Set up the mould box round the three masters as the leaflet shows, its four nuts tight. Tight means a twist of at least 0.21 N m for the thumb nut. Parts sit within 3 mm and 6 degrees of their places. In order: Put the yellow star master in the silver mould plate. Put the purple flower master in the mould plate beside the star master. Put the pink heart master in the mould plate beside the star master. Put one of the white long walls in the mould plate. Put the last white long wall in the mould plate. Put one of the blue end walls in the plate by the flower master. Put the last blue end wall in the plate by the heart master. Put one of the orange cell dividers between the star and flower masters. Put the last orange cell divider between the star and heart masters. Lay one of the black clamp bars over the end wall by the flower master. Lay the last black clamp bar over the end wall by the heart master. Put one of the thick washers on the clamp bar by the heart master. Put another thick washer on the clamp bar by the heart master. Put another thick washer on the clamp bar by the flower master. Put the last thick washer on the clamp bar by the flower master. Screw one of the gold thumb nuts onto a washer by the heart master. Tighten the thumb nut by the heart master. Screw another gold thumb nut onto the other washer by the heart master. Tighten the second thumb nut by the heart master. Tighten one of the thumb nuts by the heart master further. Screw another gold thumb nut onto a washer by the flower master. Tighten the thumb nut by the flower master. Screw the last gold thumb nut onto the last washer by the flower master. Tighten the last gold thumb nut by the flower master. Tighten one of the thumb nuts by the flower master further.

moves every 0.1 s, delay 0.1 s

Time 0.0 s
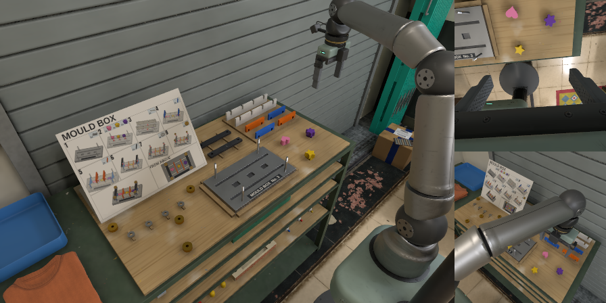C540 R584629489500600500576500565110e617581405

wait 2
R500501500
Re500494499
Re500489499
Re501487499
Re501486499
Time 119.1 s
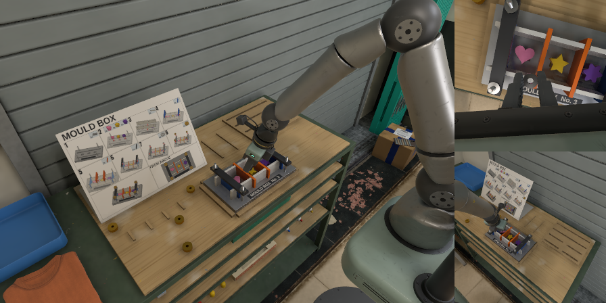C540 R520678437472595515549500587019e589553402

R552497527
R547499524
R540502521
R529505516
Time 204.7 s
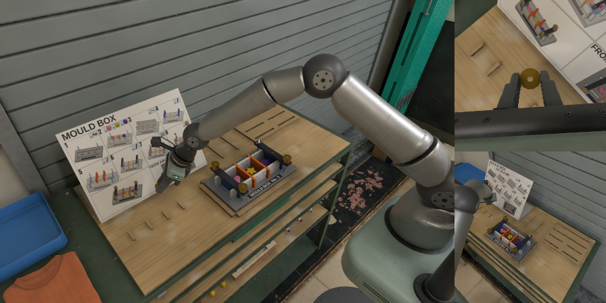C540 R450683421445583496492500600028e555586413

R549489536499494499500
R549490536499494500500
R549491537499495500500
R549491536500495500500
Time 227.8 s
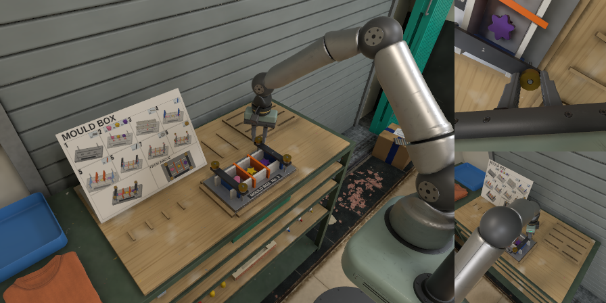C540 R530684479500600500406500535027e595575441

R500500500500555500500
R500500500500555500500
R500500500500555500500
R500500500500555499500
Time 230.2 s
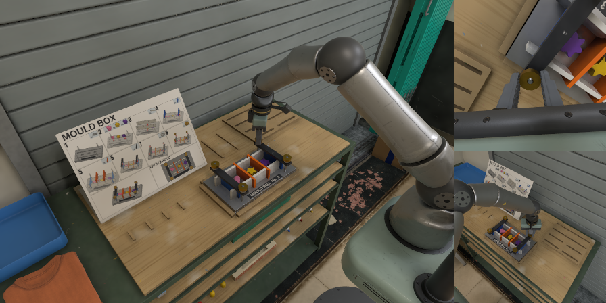C540 R530684479499600500483500401028e562576411

hold
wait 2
R500501500500501500510
hold
hold
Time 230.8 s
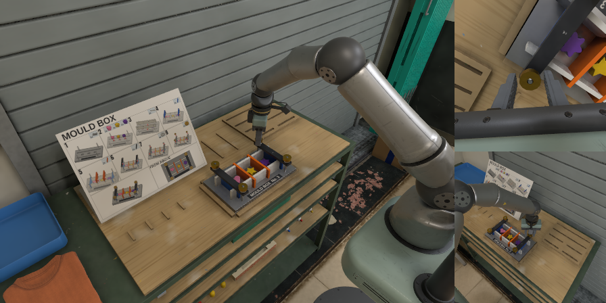C540 R530685479500600500483500402038e562576411

hold
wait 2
R500496500500476500500
R500492500500452500500
R501489500500445500500
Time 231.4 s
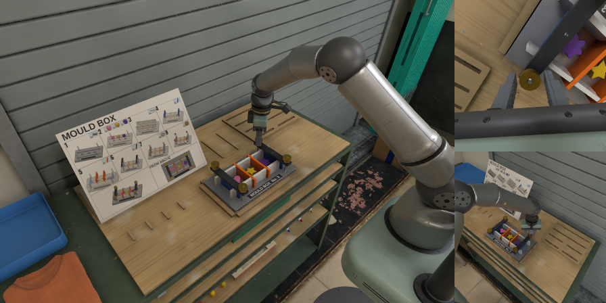C540 R530684479500600500497500400038e563575411

R501488499500445500500
R503491496500444500500
R506495493500444500500
R509498490500444500500
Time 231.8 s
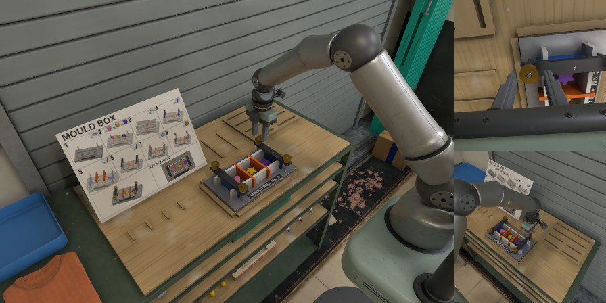C540 R531679477500600500580500440038e573569416

R512499488500444500500
R514500485500444500500
R514500483500444500500
R516499482500444500500
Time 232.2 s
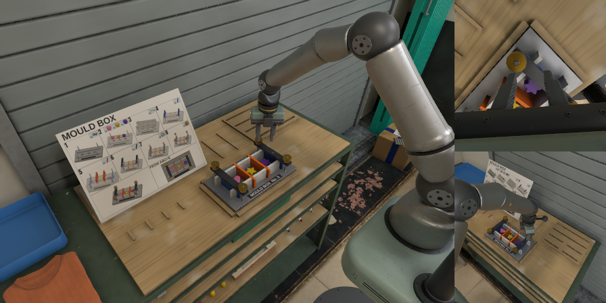C540 R536679472500600500598500522038e583563417

R517499481500445500500
R517500480500445500500
R517500480500444499500
R516500482500444499500
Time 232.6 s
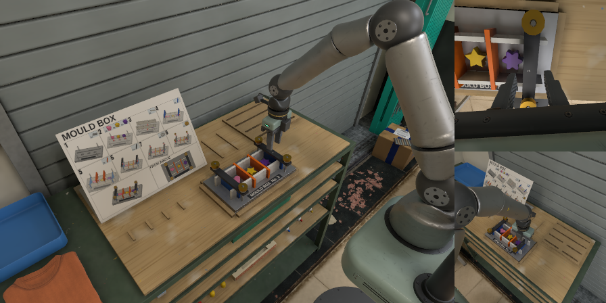C540 R544679463499600501548500588038e593558417

R515500483499444500500
R514500484499444500500
R512500487500444500500
R509500489500444500500
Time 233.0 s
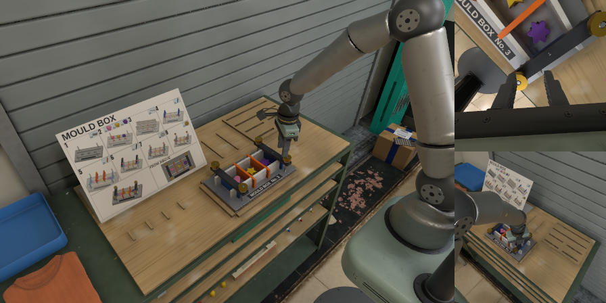C540 R549679456500600500474500597038e599555418

R507501492500445500500
R504503496500445500500
R501506499500444500500
R501509500500444500500
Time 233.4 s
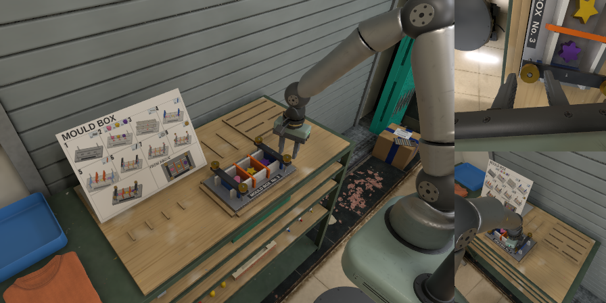C540 R552680453500600500406500534038e606555422

R501510500500447500500
R500509499500461500500
R499507500500477500500
R499504500500490500500
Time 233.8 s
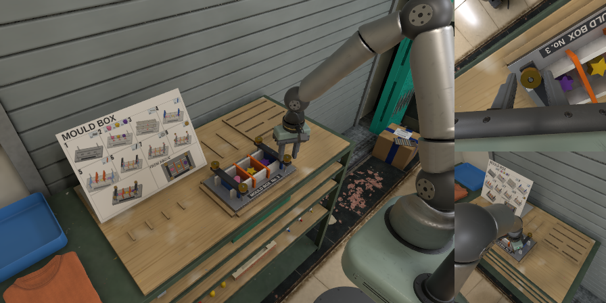C540 R553683453500600500404500471038e609558428

R500501500500497500484
hold
hold
hold
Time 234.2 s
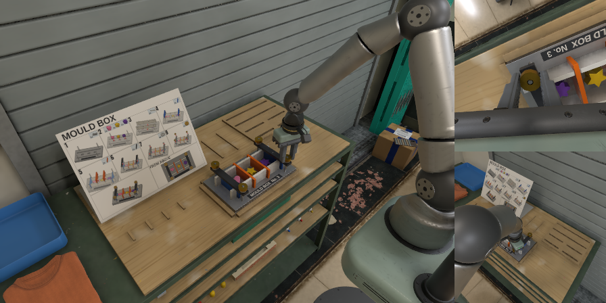C540 R553684453500600500408500462027e609559429

hold
R500500500500501500493
R500500500500500500504
R500500500500500500500
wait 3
R500500500500523500500
R500500500500546500500
R500500500500554500500
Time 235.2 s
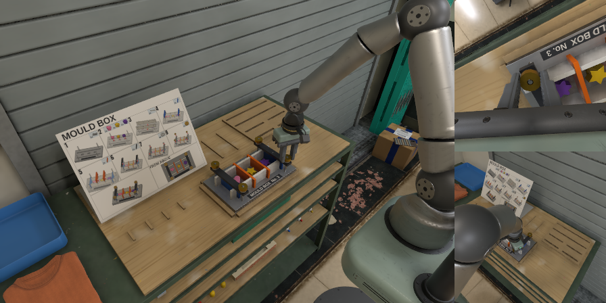C540 R553684453500600500403500475027e608559428

R500500500500554500500
R500500500500554500500
R500500500500555500500
R500500500500554500500
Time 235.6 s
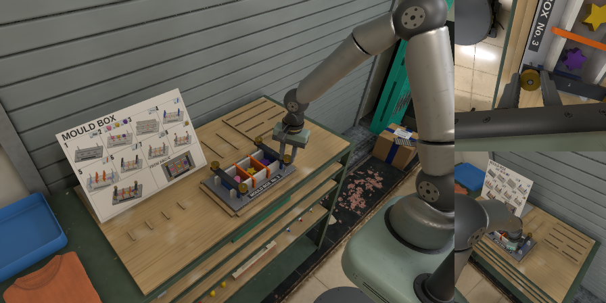C540 R553684453500600500416500554027e602557422

R500500500500554500500
R500500500500554500500
R501500500500554500500
R501500500500555500500
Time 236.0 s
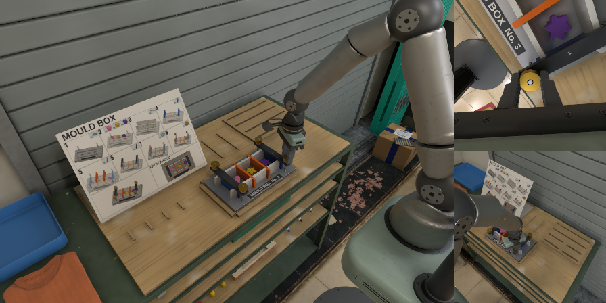C540 R552684453500600500483500598027e597556417

R501500500500555500500
R500500500500554500500
R500500500500554500500
R500500500500555500500
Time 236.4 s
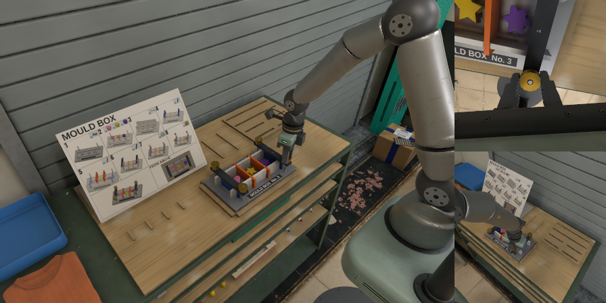C540 R552685453500600500561500579027e592555412

R500500500500555500500
R500500500500554500500
R500500500500555500500
R500500500500555500500
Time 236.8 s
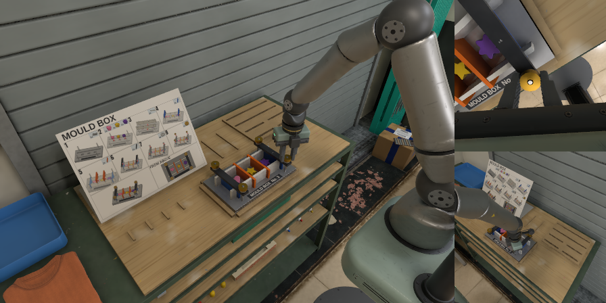C540 R553685453500600500600500509027e587556407

R500500500500555500500
R500500500500555500500
R500500500500555500500
R500500500500555500500e484505485
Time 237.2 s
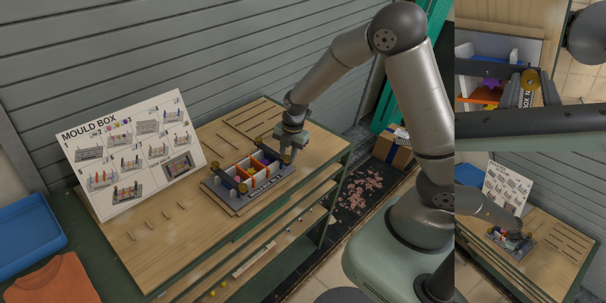C540 R553685453500600500566500425027e581557401

R500500500500552500500
R500500500500539500500
R500500500500524500500
R500500500500512500490
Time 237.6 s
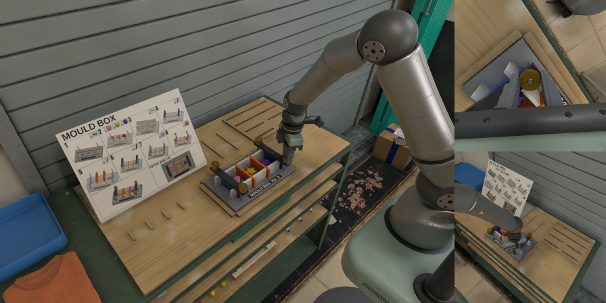C540 R553685453500600500507500400029e576559397

R500500500500504500490
hold
hold
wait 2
R500500500500501500510
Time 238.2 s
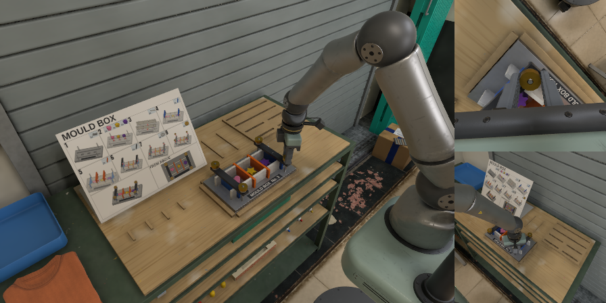C540 R552685453500600500501500400029e576559396

R500500500500501500509
hold
hold
hold
hold
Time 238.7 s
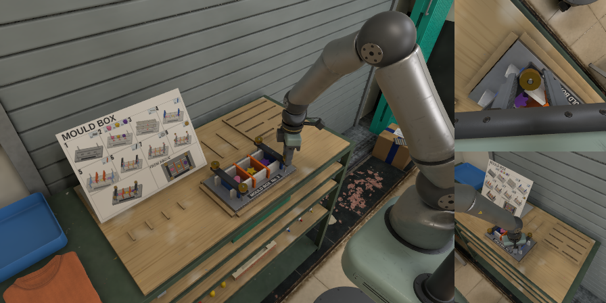C540 R552685453500600500500500400038e575559396

R501491500
R501479500500500500532
R503465497
R506456493
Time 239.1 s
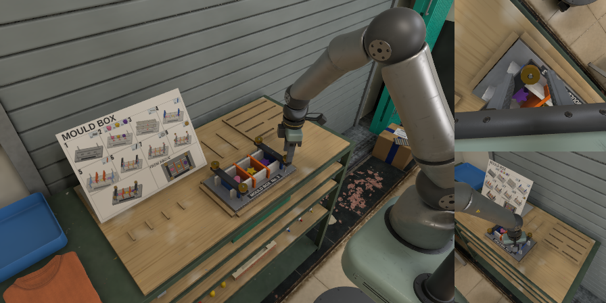C540 R553676452500600500500500400070e581555393

R516456483
R525462475
R527474472
R525485475
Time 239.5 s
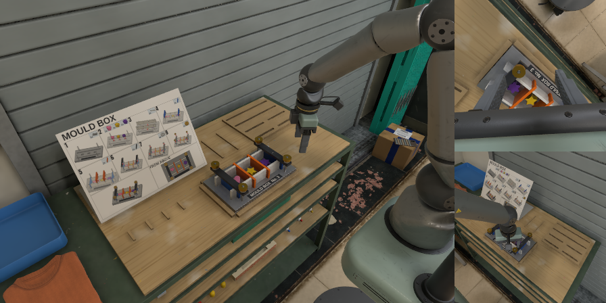C540 R562659443499600500500500400070e602545384

R519492481
R513496487
hold
R501500498
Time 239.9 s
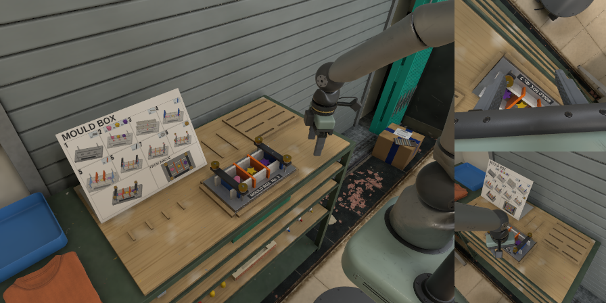C540 R568657437499600500500500400070e614542383

hold
hold
hold
hold
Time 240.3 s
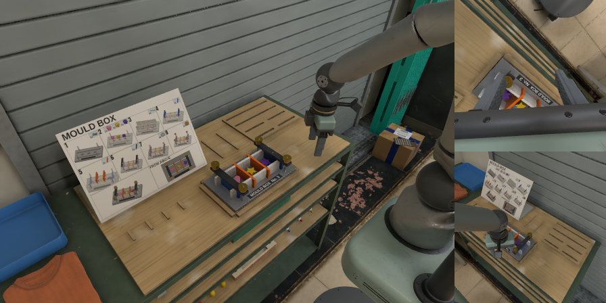C540 R568657437500600500500500400070e615542383

hold
hold
hold
hold
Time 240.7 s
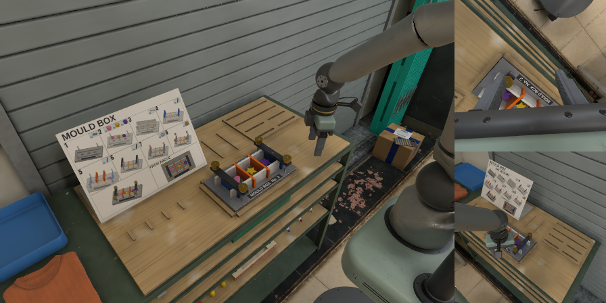C540 R568657437500600500500500400070e615542383

done
